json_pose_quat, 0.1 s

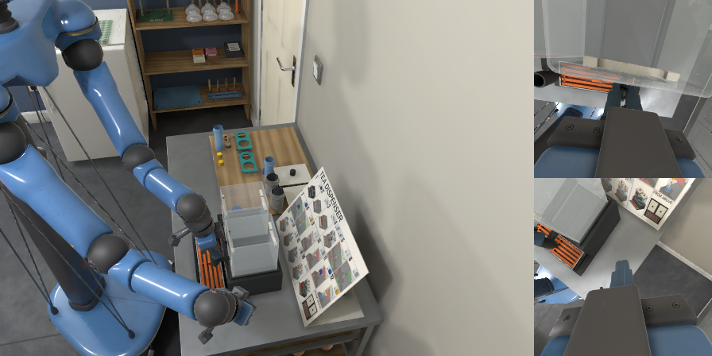R 684 -333 199, 24 52 -82, 91 -42 0, 0. L 562 -160 169, 22 8 -97, 34 -94 0, 12. Base. Camera 785 -861 1194, -8 71 -70, 99 14 3
{"right": {"position": [0.684, -0.333, 0.199], "rotation": [0.161, -0.804, -0.514, -0.252], "gripper": 0.000}, "left": {"position": [0.562, -0.160, 0.169], "rotation": [0.022, -0.978, -0.172, -0.118], "gripper": 0.012}, "base": [0.000, 0.000, 0.000]}

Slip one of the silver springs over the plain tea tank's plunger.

{"left": {"position": [0.561, -0.160, 0.170], "gripper": 0.022}}
